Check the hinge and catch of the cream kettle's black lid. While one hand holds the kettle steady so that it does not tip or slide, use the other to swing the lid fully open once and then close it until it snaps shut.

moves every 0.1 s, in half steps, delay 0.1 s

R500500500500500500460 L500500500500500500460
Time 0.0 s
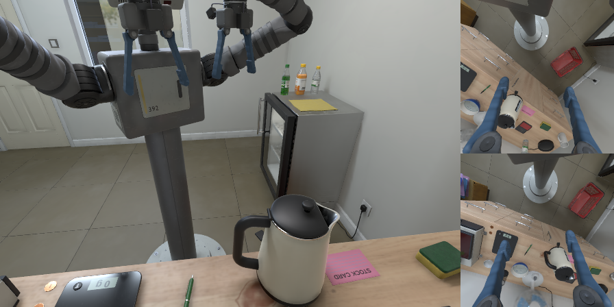C530 R456534385500600500578500562124e385487345 L503534428500600500578500562124e560495482

R505506495500506498460 L505504491498496502460
R510516485503514494460 L513508477495488505460
R517530474505526489500 L521516460491478509460
R523540465506534483460 L529522447488470515460
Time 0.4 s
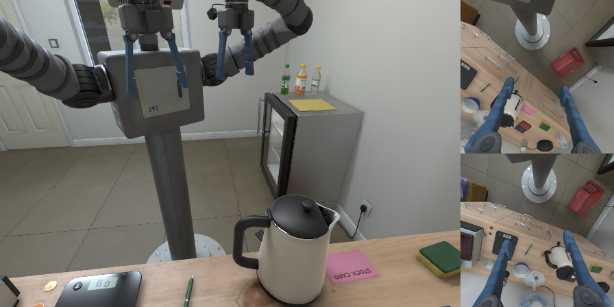C530 R458537383504600502583496556077e384489344 L505535424497600497573504568084e561497482

R525546459508542481473 L534526440486464516478
R528550457510544481500 L536526434486462518500
R528550455512546481500 L537526432488462519500
R530552455513544479500 L537528432487462521500
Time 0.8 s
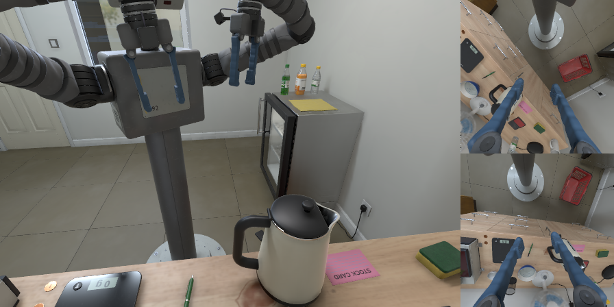C530 R461543377513599504592486537062e380498339 L509539415489599490560515579062e565505483

R530550455513544479500 L537528432487462521500
R530550453515544480500 L539528432487462523500
R528550453516544482500 L539526432489462523500
R528550453518544482500 L539526432491462525500
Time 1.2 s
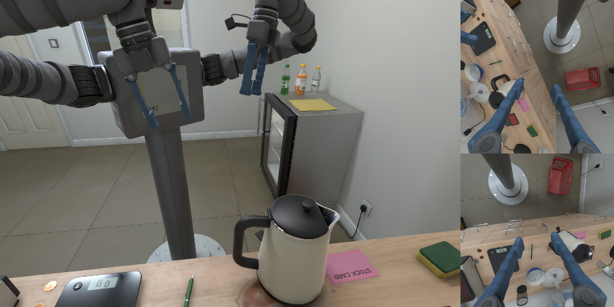C530 R467552369526596508596473509062e374508335 L516543403479596480537527589062e568513483

R528552455518544482500 L537526432491462525500
R528550455520544482500 L537528432493464525500
R528550455520542482500 L539526432493464525500
R528550453522542483500 L539526430493464527500
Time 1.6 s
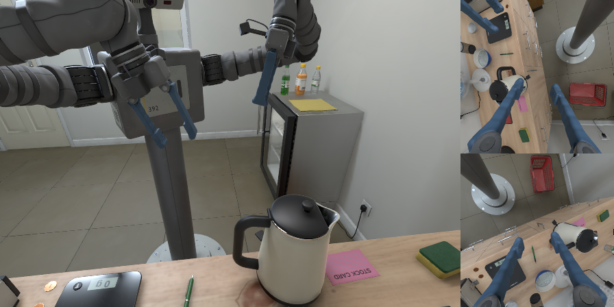C530 R470559362536593510593466486062e369518332 L521547393472592473517533593062e570520482

R530550453524542483500 L539526430495464528500
R530550455526542483500 L539528432495464528500
R528550455526540485500 L537528432496466530500
R528550455526540485500 L537526432496466530500
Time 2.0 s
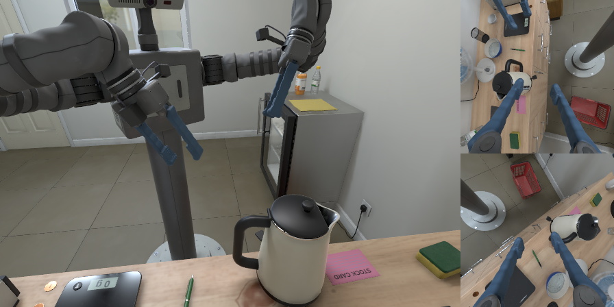C530 R475567355547587513584461461062e364528332 L527551383464586465494536593062e571527480

R528550453528538485500 L537526432496468532500
R528550453530538486500 L539526432498468532500
R528550453532538484500 L539526432498468532500
R528550455532538486500 L539526432500468532500
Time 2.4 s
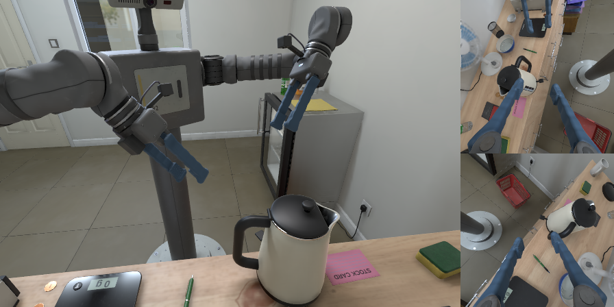C530 R480576347557580517568464436062e361537332 L533556370455578456469532589062e571534477

R528550455532536486500 L539526432500470534500
R528550455534536486500 L539526432500470534500
R528550453534534486500 L537526432500472534500
R528550453536534486500 L537526432502472534500
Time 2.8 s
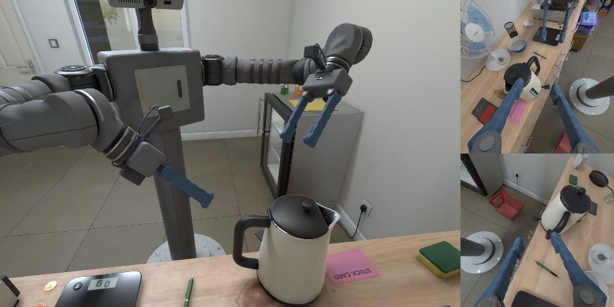C530 R484583341565574519554472421062e358546333 L538559361450571450452525584062e570541473

R528548453536532486500 L537526432502474536500
R528548453538532487500 L539526430503474539500
R526548457536530488500 L536526436503476537500
R523544461534526488500e501538506 L534524440504478533500
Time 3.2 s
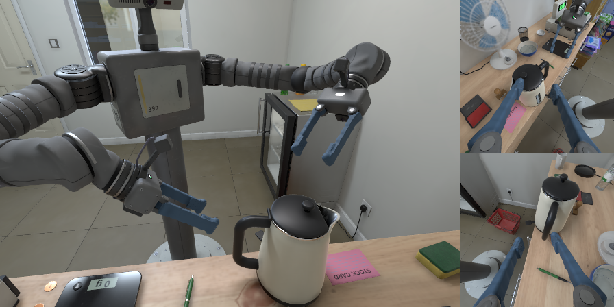C530 R488591334573565521538487408062e358553334 L544563350443561444437512577062e568547466

R520538466529522492500 L529518449502482529500
R516530472523518493500 L523516461503486523500
R511520479517512494500 L518510472502490516500
hold
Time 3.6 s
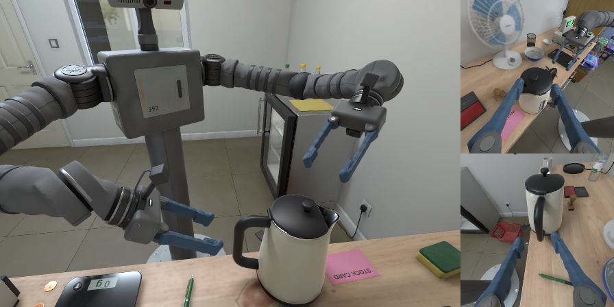C530 R491596328579558522527499404062e359558334 L548566343440554441430500571062e566550460

R502504496
hold
hold
R502502500 L498502498
R512510503 L489508491
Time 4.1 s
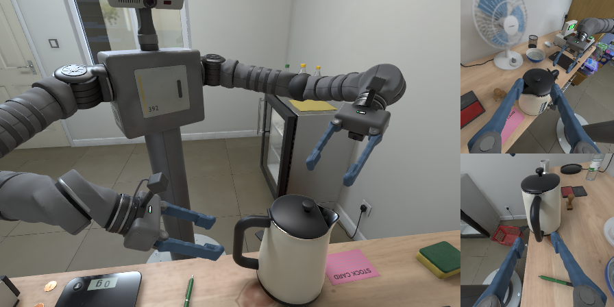C530 R491597328579557522527500404062e359559334 L548566342440553440429500571062e566550460

R525520507 L478518479
R543534511 L464530465
R555542515 L455540456
R558546517 L452544452
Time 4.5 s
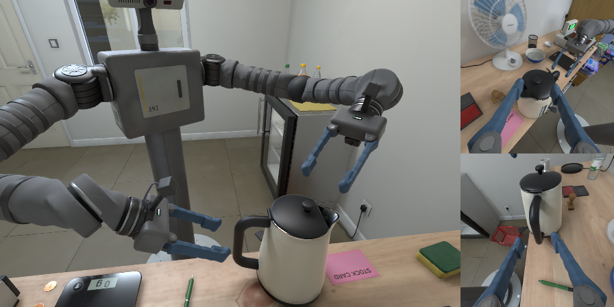C530 R497601330579557522527500404062e364561334 L544570338440553440429500571062e564552457

R557544515 L451542454
R549538514 L461536459
R539530511 L468528468
R525518509 L480518479
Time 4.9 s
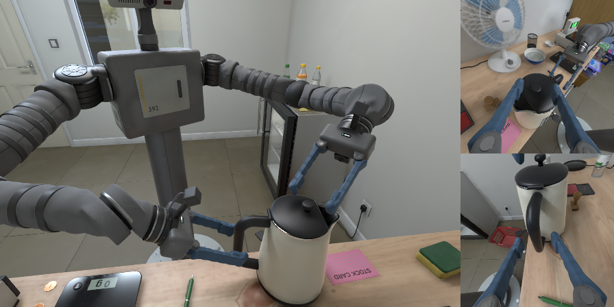C530 R505607332579557522527500404062e371565333 L537576331440553440429500571062e561556451

R512510503
hold
hold
hold
R500500500500500500460 L500500500500500500460
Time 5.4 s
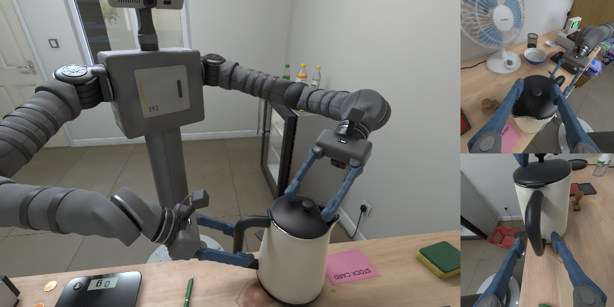C530 R506608332579557522527500404062e373566333 L536577330440553440429500571062e560556450

R500500500500500500460 L500500500500500500460
R500500500500500500460 L500500500500500500460
R500500500500500500460
R500500500500500500460 L500500500500500500460
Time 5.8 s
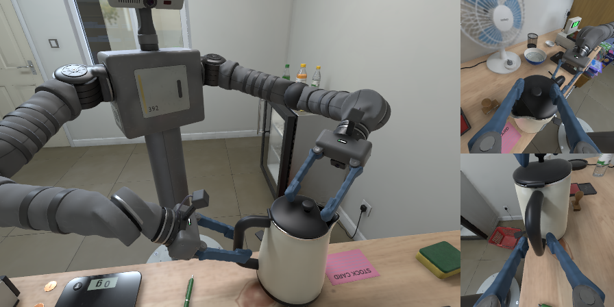C530 R506608332579557522527500404022e373566333 L536577330440553440429500571038e560556450

L500500500500500500461
hold
hold
hold
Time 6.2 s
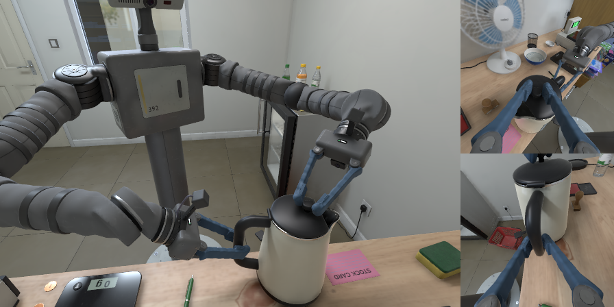C530 R506608332579557522527500404021e373566333 L536577330440553440429500571023e560556450

hold
L500498500500500498500
L498494500499500492500
L496490500500500484500
L494482501499500472500
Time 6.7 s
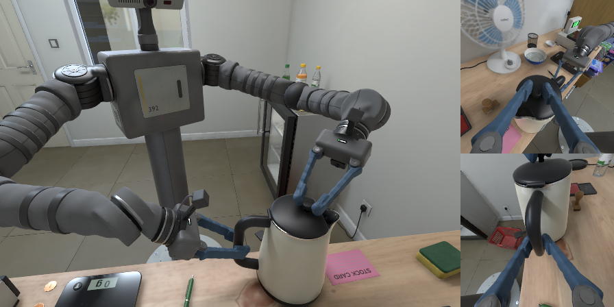C530 R506608332579557522527500404021e373566333 L536577330442555440429502570022e560555450

L490476501501500462500
L486472500500500454500
L484472500500500452500
L482474500500500452500
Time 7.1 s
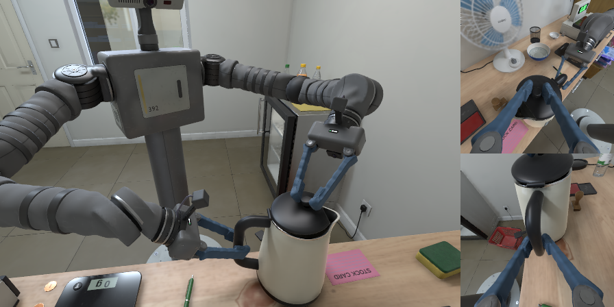C530 R506608332579557522527500404021e373566333 L534573330457567440431519570022e562547451

L480474501502500452500
L478474501502502452500
L476476501502502452500
L474478501502502452500
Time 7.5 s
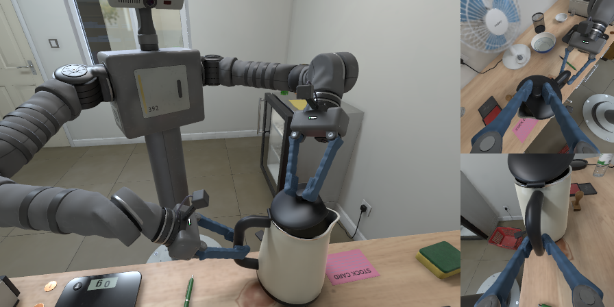C530 R506608332579557522527500404021e373566333 L530569330477576440439537570022e561537449

L474480501502502452500
L472482501502500452500
L472484501502500452500
L470486500502500452500
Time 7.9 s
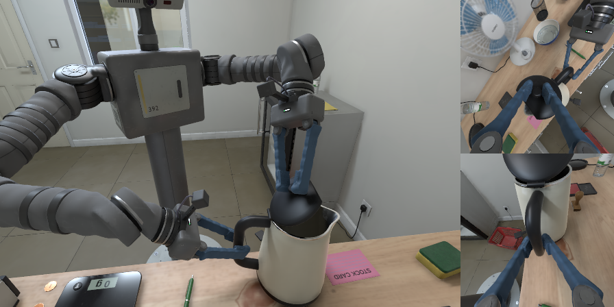C530 R506608332579557522527500404021e373566333 L526567330495580440450550570022e558527446

L470488500502500452500
L468490500502500452500
L468492500502500452500
L468494500502500452500
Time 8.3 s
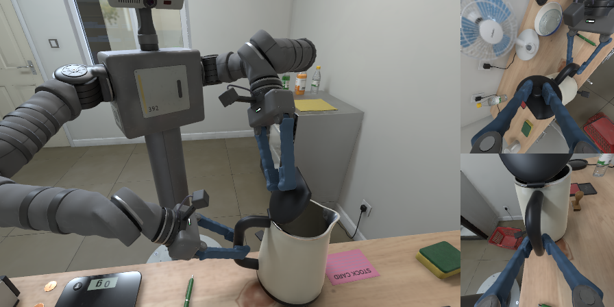C530 R506608332579557522527500404021e373566333 L521566330520577440468563571022e552518440

L468496500502500452500
L470498500501500456500
L474500501501500460500
L480500501500500470500
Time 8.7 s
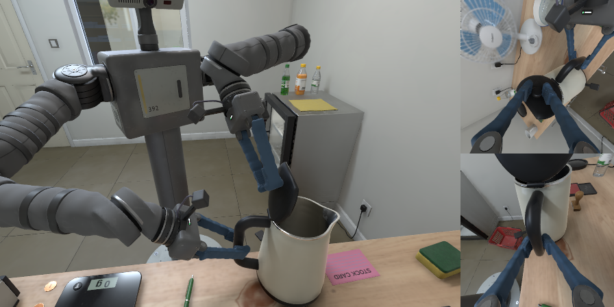C530 R506608332579557522527500404021e373566333 L517566330537571440483569571022e543509433

L484500500501500478500
L490500501500500486500
hold
hold
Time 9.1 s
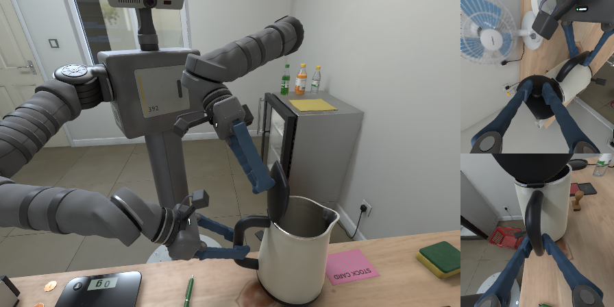C530 R506608332579557522526500404021e373566333 L515566330546566440491570571022e539506430

hold
hold
L502496500501502508500
L508494501500502518500
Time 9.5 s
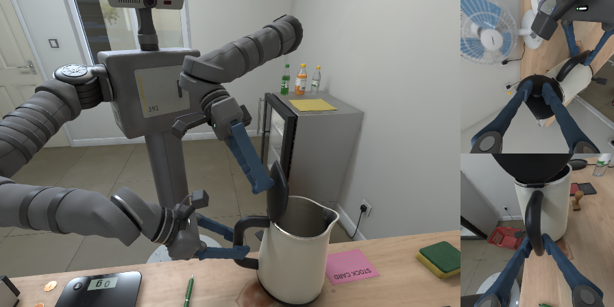C530 R506608332579557522526500404021e373566333 L515566330546566440491570571022e539506430

L516494502500500532500
L522492503501500542500
L528494501500500548500
L532496502500500550500
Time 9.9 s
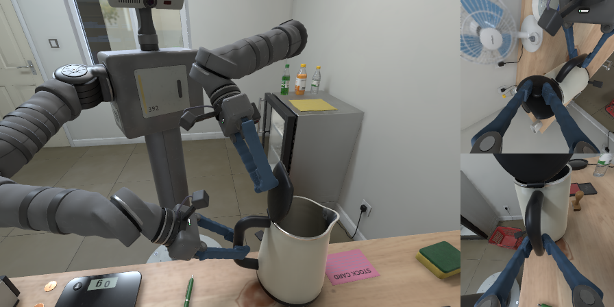C530 R506608332579557522527500404021e373566333 L517566330534573440480568571022e547512436

L532498502498500550500
L532500502498500548500
L532502500498500548500
L532504500498500548500
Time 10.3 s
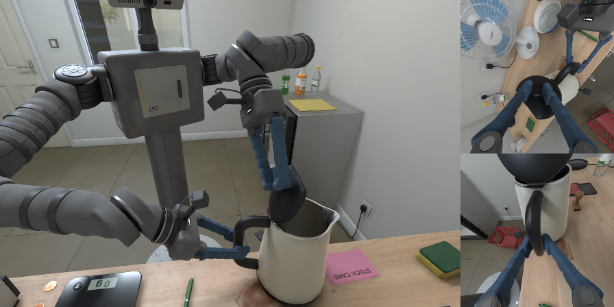C530 R506608332579557522527500404021e373566333 L523566330510580441460558571022e555521442

L532508500498500548500
L532510500498498548500
L532512500498498548500
L530516500498498548500
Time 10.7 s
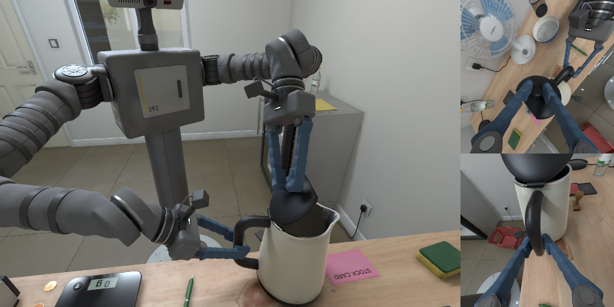C530 R506608332579557522527500404021e373566333 L527567330490580441447546571022e560531447

L528518499498500548500
L528520499498500548500
L526522501498500548500
L524524501498498548500
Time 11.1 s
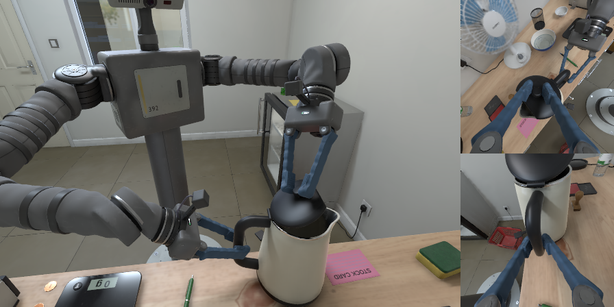C530 R506608332579557522526500404021e373566333 L531570330466573441436528571022e562540450

L522526501498498548500
L520526500498498548500
L516526500499498544500
L514526500499498538500
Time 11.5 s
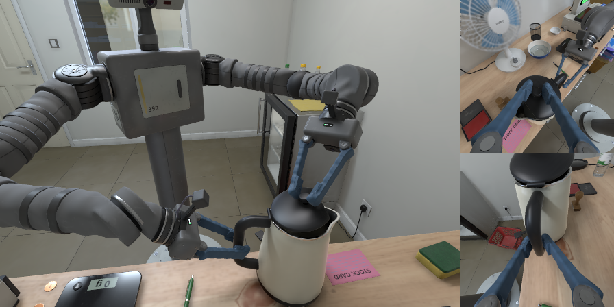C530 R506608332579557522527500404021e373566333 L534574330448561440430510571022e562550451

L510522499500500532500
L508520499499500526500
L504516499500500520500
L502514498500498516500
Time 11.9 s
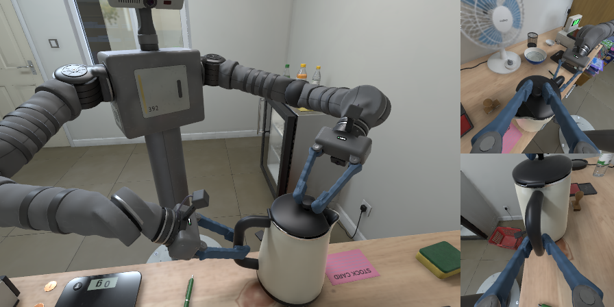C530 R506608332579557522527500404021e373566333 L536577330438552440430498571022e560556450

hold
hold
hold
hold
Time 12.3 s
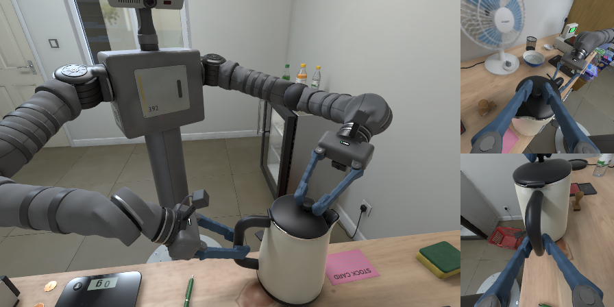C530 R506608332579557522527500404021e373566333 L536577330437549440429496571022e560557450

L500500500500500502500
hold
hold
hold
hold
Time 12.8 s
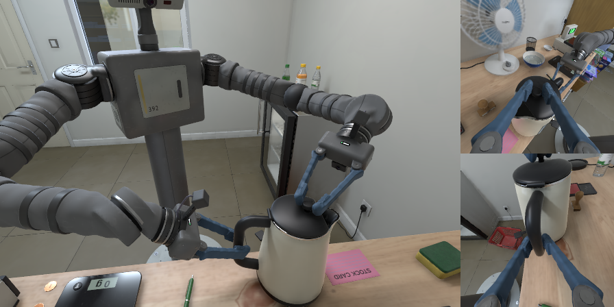C530 R506608332579557522527500404021e373566333 L536577330436548439429495571022e560557450

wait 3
R500500500500500500540 L500500500500500500540
R500500500500500500540 L500500500500500500540
R500500500500500500540 L500500500500500500540
R500500500500500500540 L498500500500500500537
R500500500500500500540
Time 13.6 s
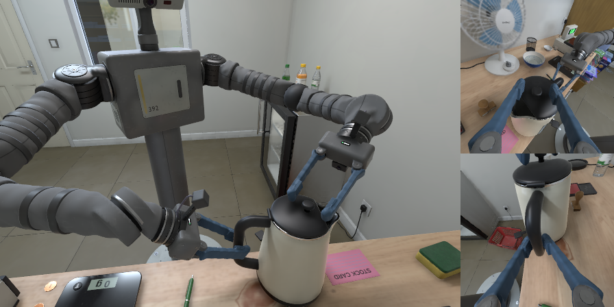C530 R506608332579557522527500404048e373566333 L536577330437548439429496570068e560557451

R500500500500500500533
hold
hold
hold
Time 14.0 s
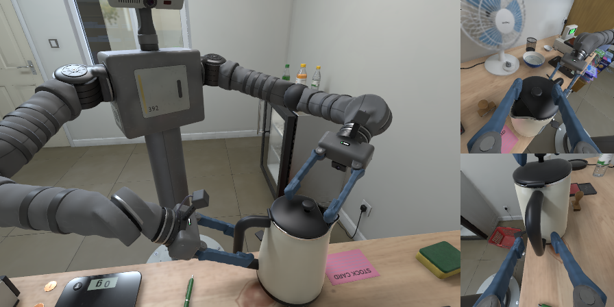C530 R506608332579557522527500404068e373566333 L536577330437548439429496570068e560558451

hold
R498496500 L504498502
R485486494 L512488514502500496500
R465474490 L525472525503500494500
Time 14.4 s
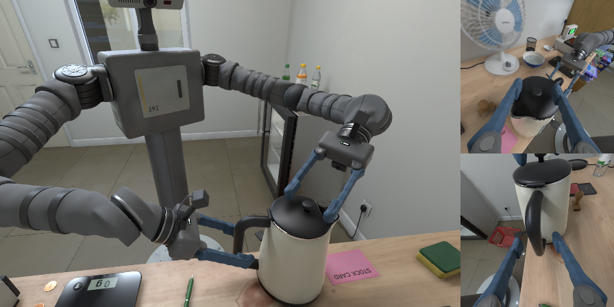C530 R505607332579557522526500404068e372565333 L537576331437549440429496570068e560557451

R444458483 L541448543
R428448479 L554430555501500494500
R420440478 L561416562501500494500
R418440478 L561412564501500492500
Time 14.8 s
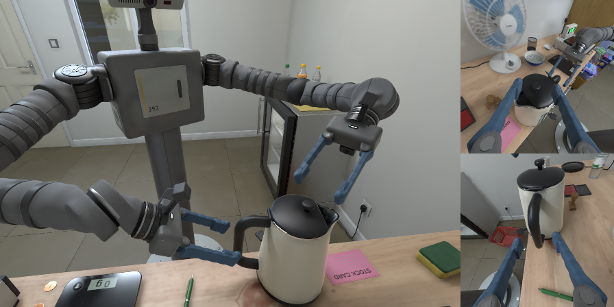C530 R496600329579557521526500403068e363561334 L544567338439551440429498570068e564551457

R426448481 L553420557
R439456484 L542436548500500496500
R461472489 L527458530
L514478516
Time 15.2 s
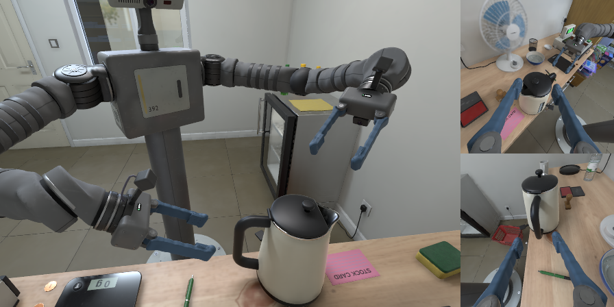C530 R485593327579557521526500404068e354557336 L552556346440553439429500570068e567545462

hold
hold
hold
hold
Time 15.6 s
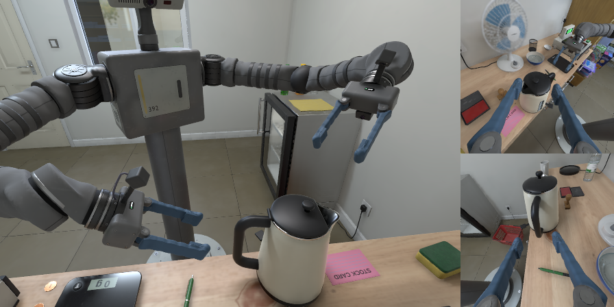C530 R485592326579557522527500404068e353557336 L552555347440553440429500570068e567544463

hold
hold
hold
hold
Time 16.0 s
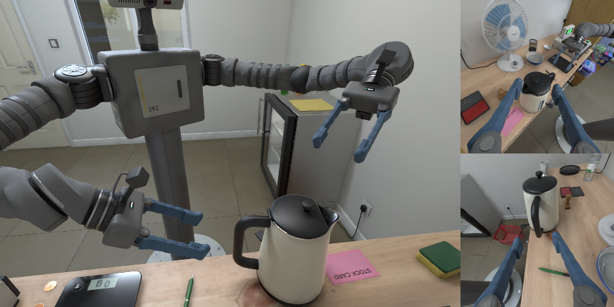C530 R485592326579557522527500404068e353557336 L552555347440553440429500570068e567544463

hold
hold
hold
hold
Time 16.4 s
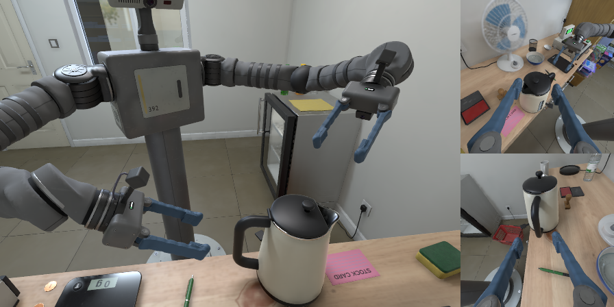C530 R485592326579557522527500404068e353557336 L552555347440553440429500570068e567544463

done
